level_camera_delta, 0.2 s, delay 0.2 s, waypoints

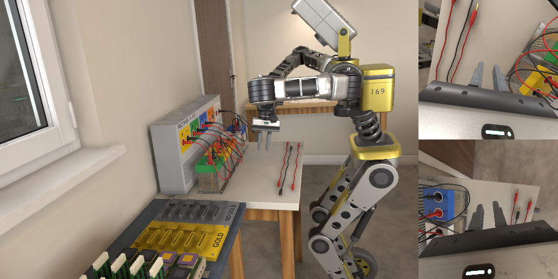R 270 408 1685, -10 93 36, 99 9 5, 22. L 176 451 1309, -17 98 -9, -98 -16 7, 22. Base. Camera 579, -3 29 96, 99 11 0

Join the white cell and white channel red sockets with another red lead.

R523526490502515495500 L511515475484509496500 B500500500
